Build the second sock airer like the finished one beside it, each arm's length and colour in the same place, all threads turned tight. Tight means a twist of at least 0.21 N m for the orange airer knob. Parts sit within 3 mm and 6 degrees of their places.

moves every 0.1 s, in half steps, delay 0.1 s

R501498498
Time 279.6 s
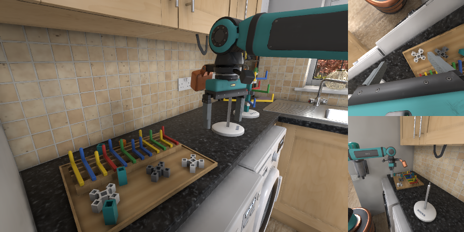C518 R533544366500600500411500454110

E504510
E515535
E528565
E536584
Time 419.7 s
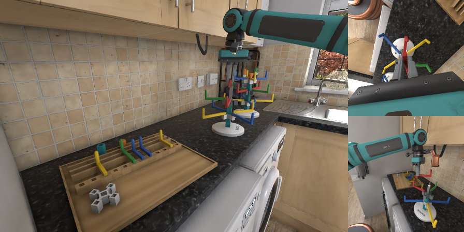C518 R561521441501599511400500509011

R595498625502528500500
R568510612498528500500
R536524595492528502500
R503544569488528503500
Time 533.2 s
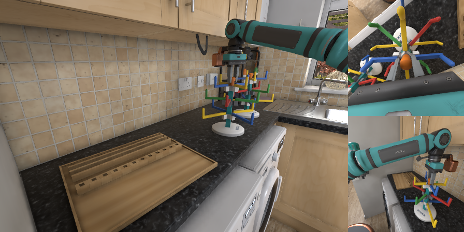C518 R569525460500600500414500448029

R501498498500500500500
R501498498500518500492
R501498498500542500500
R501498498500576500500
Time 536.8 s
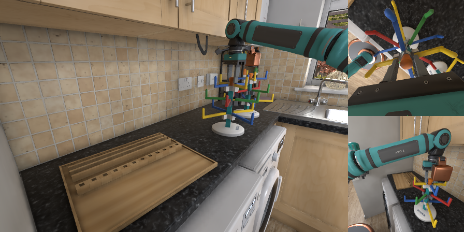C518 R569525460499600501461499592041

R501498498501366498500
R501498498501366498500
R501498499501366499500
R502498499503366501500
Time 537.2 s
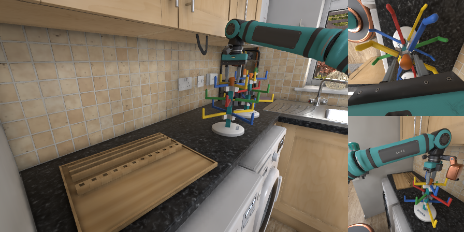C518 R569525460500600500410500544041

R501498497502366499500
R502498498500370500500
R502498498500386500500
R502498498500408500481
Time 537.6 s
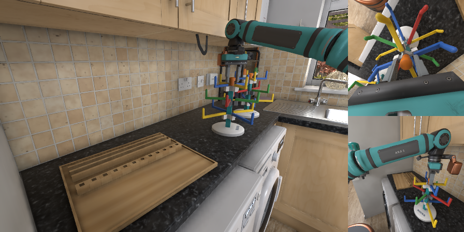C518 R569525460500600501403500474041

R503496499500442500500
R502496496
R502496497500488500500
R502496497500500500500
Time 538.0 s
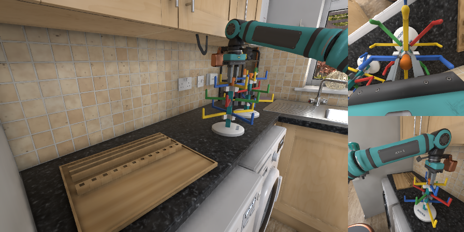C518 R569525460500600501417500445028

R502496497500518500492
R502496497500542500500
R502496497499576502500
R502496497499604502500
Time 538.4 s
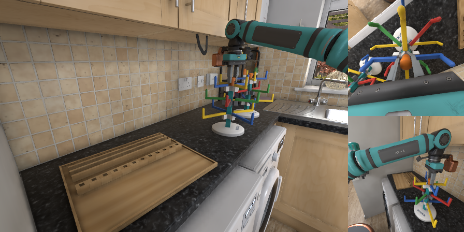C518 R569525460500600501411500454028

R502496496499622502500
R501496498499632502500
R502496498500634502500
R502496498500636502500
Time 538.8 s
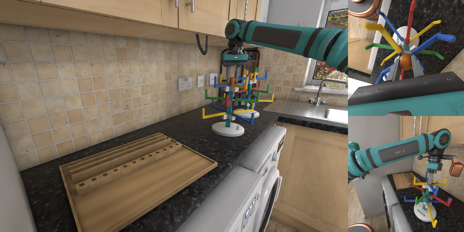C518 R569525460500600501401500515028

R501496498499634502500
R503496497499634503500
R503496498499634503500
R503496497500636503500
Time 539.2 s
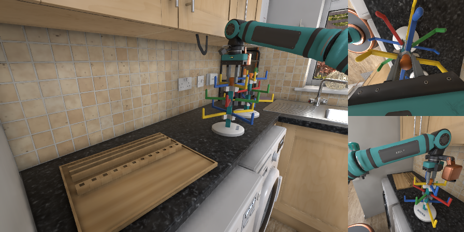C518 R568525460500600500436500577028

R504496498501636503500
R503496497501632503500
R503496497500614502500
R504496496500592502500
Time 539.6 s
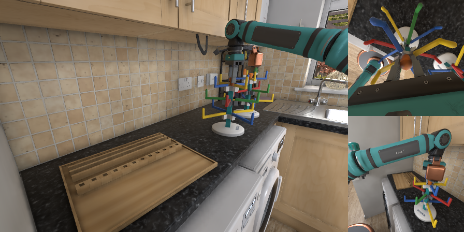C518 R568525460500600500502500600028

R504496496500560502500
hold
hold
hold
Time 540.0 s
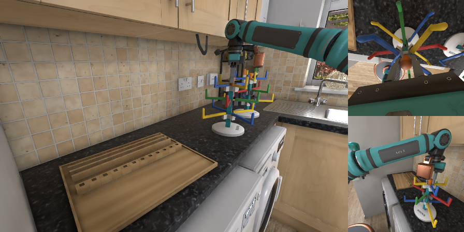C518 R568525460500600501534500594028

hold
hold
R505496496500500500513
hold
hold
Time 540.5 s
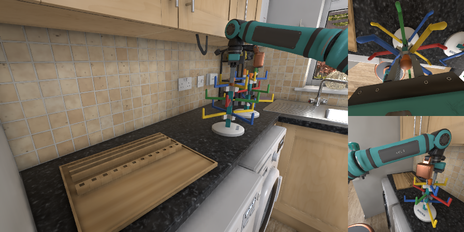C518 R568525460499600501535500594030

hold
R500500500500490500500
R499498498500470500500
R501498497500440500500
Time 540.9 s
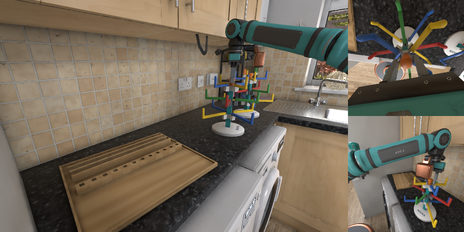C518 R569525460500600501534500594041

R501498497500410500500
R501498498502386500500
R502498498502374500500
R502498498502368500500
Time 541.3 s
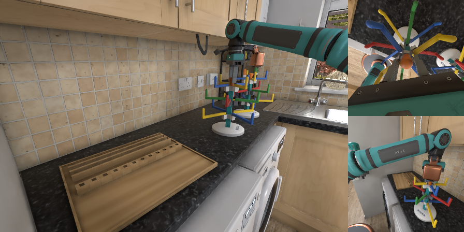C518 R569525460499600500495500600041

R500498498502366498500
R501498498501366498500
R501498498501366498500
R501496499500366500500
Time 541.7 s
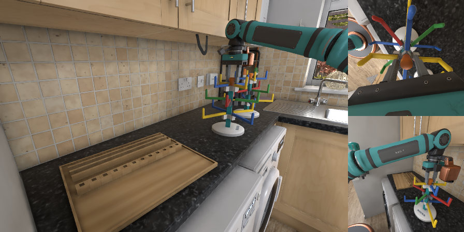C518 R569525460500600501431499572041

R502498499500366500500
R502498499502366499500
R501498498502366499500
R502498498502378500500
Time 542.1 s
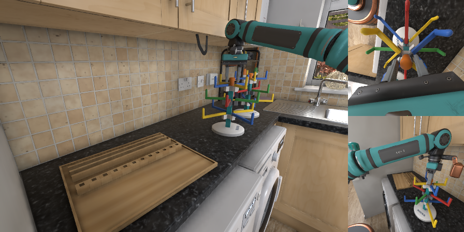C518 R569525460500600500400500509041

R502496498500396500500
R502498499500426500481
R503498499500456500500
hold
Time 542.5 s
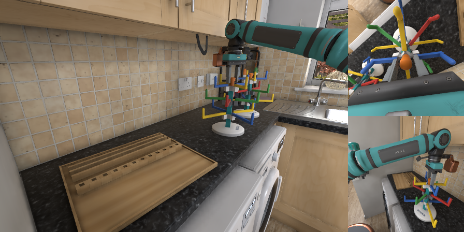C518 R569525460500600501413500451035

hold
R501498498500510500500
R501498498499530502492
R501498498499560502500
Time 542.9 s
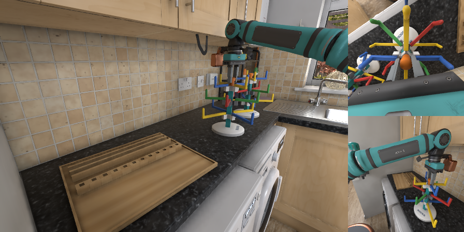C518 R569525460500600501417500445028

R501498498499590502500
R501498498499612502500
R501498498499626502500
R502498498500632502500
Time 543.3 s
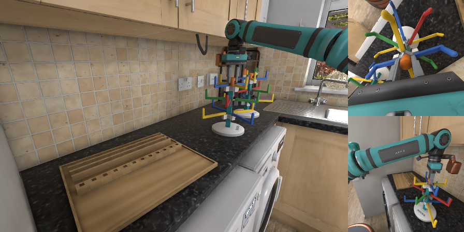C518 R569525460500600501402500481028

R502498498500634502500
R502498498500634502500
R503498497501634502500
R503498498499634503500
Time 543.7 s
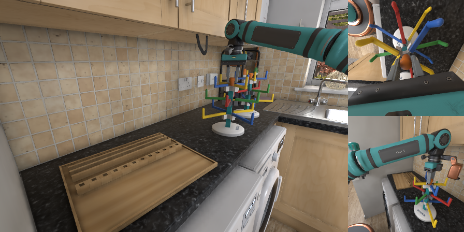C518 R568525460500600500413500550028

R503498497500634503500
R503498497500634503500
R504498497501634503500
R503498497501624503500
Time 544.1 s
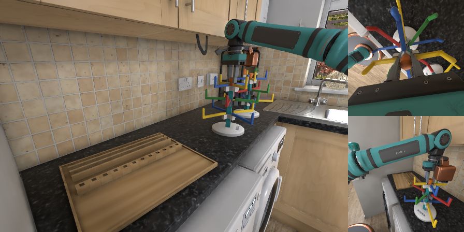C518 R568525460500600500468500595028

R505496497502604502500
R504496496500574502500
R503496495500544502500
hold
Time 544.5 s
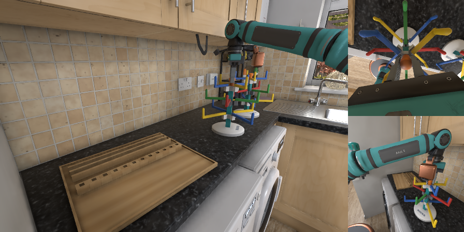C518 R568525460500600500526500596028

hold
hold
hold
hold
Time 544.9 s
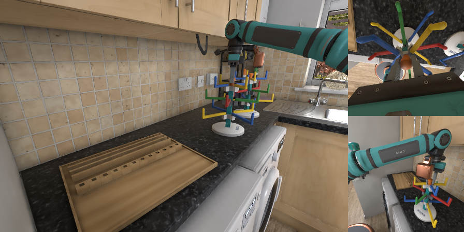C518 R568525460499600500535500594028

R505496496500500500513
hold
hold
hold
R500500500500488500500
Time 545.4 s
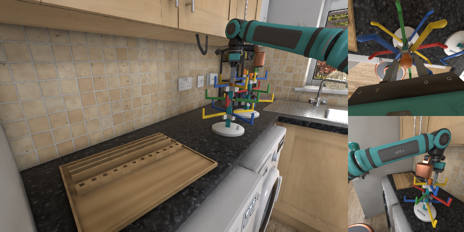C518 R569525460500600500536500593041

R501498497500468500500
R501498497500440500500
R501498497502410499500
R501498498502386500500
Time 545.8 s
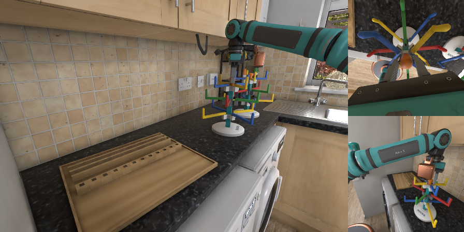C518 R569525460500600500523500597041

R502498498502374500500
R502498498502368500500
R502498498502366500500
R501498498501366498500
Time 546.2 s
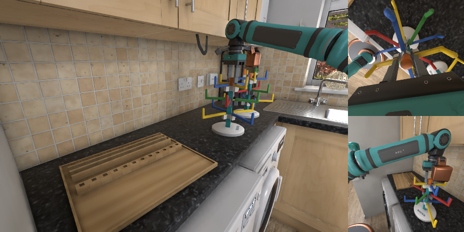C518 R569525460499600501461499592041

R501498498501366498500
R501498499501366499500
R502498499502366499500
R501498497502366499500
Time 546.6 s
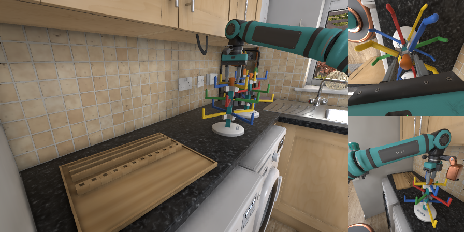C518 R569525460500600500410500544041

R501498498500366500500
R502498498500376500500
R502498498500396500500
R502496499500426500481
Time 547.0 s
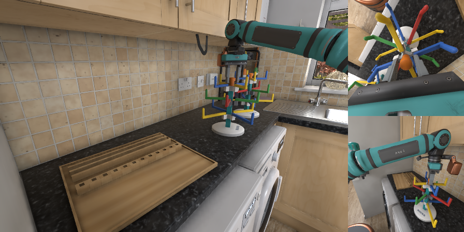C518 R569525460500600500403500474041

R501496498502456501500
hold
hold
R501496498500510500500
